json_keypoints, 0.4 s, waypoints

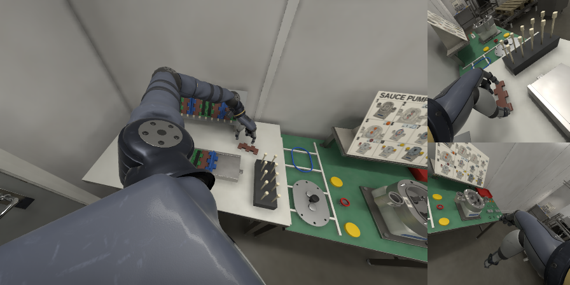R 478 -377 303, 26 0 -97, 97 -1 26, 96, tips 15 -12 123, 21 106 124, 4 106 125, -13 107 122, -28 104 102. L 470 399 90, -17 -15 -97, -63 78 -2, 44, tips 15 -7 125, 15 -87 126, 6 -43 73, -10 -40 65, -21 -39 58. Base. Head 60 52. Camera 88 65 680, 31 53 -79, 87 -50 0
{"right": {"points": [446.4, -376.6, 418.5, 421.5, -376.2, 287.5, 533.5, -377.0, 317.6], "thumb": [14.9, -12.1, 123.1], "index": [21.1, 105.7, 124.2], "middle": [4.0, 106.3, 125.3], "ring": [-12.5, 106.7, 121.6], "little": [-28.1, 104.4, 102.2]}, "left": {"points": [489.8, 416.8, 206.5, 450.0, 423.3, 89.1, 489.8, 373.8, 90.1], "thumb": [15.0, -6.9, 125.0], "index": [14.9, -87.4, 126.3], "middle": [6.2, -43.4, 72.6], "ring": [-9.9, -40.0, 64.9], "little": [-21.3, -38.6, 58.4]}, "base": [0.0, 0.0, 0.000], "head": [1.048, 0.908]}

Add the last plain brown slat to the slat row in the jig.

{"right": {"points": [446.5, -376.8, 418.3, 421.6, -376.3, 287.4, 533.6, -377.1, 317.4], "thumb": [14.9, -12.0, 123.1], "index": [21.1, 105.6, 124.3], "ring": [-12.6, 106.7, 121.6]}, "left": {"points": [544.0, 416.2, 172.5, 502.7, 431.3, 55.1, 544.5, 371.9, 55.3], "thumb": [15.0, -0.4, 124.7], "index": [15.0, -92.8, 125.6], "middle": [6.3, -43.5, 74.1], "ring": [-10.0, -40.2, 66.3], "little": [-21.4, -38.9, 59.9]}}
